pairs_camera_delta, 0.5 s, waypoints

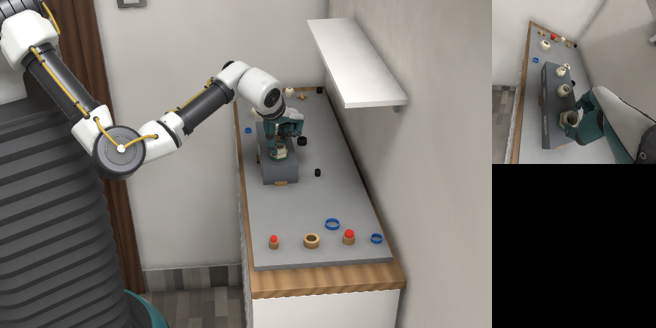R 78 -43 1359, 3 84 54, 52 -48 71, 15, tips 15 27 124, 15 68 125, 6 45 63, -10 42 56, -22 42 51. Base. Camera 796, -3 -84 -54

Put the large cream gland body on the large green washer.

position x=+0 y=+2 z=+1 rotation rx=+1.1 ry=+36.1 rz=+23.3 grip=-14 thumb thumb_x=+0 thumb_y=+15 thumb_z=-4 index index_x=+2 index_y=-16 index_z=-5 middle middle_x=+0 middle_y=-1 middle_z=+1 ring ring_x=+0 ring_y=+1 ring_z=-1 little little_x=+0 little_y=+0 little_z=+0 | base forward=+0 left=+0 turn_left=+0.0
